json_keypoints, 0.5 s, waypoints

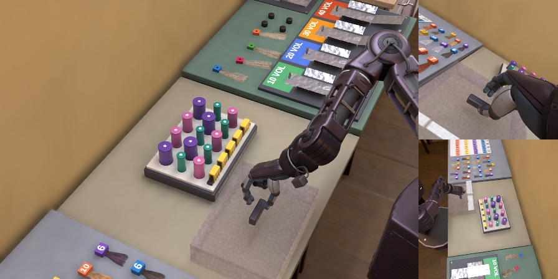R 388 73 113, -9 24 -97, 95 32 0, 25, tips 12 21 104, 20 59 105, 6 58 105, -8 34 56, -18 33 50. Base. Camera -85 672 1049, 52 -49 -70, -69 -72 -1
{"arm": {"points": [398.2, 44.2, 228.9, 366.7, 65.8, 113.0, 409.1, 80.3, 112.8], "thumb": [12.5, 21.0, 104.1], "index": [19.7, 58.6, 105.0], "middle": [5.7, 58.3, 105.0], "ring": [-8.4, 33.8, 55.6], "little": [-18.2, 32.7, 50.2]}, "base": [0.0, 0.0, 0.000]}

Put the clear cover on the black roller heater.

{"arm": {"points": [398.8, 44.4, 205.0, 369.8, 67.0, 89.1, 407.0, 79.7, 89.0], "thumb": [12.5, 25.0, 104.1], "index": [19.8, 54.6, 105.0], "middle": [5.7, 53.3, 105.0], "ring": [-8.8, 33.4, 55.4], "little": [-17.6, 32.6, 50.0]}}
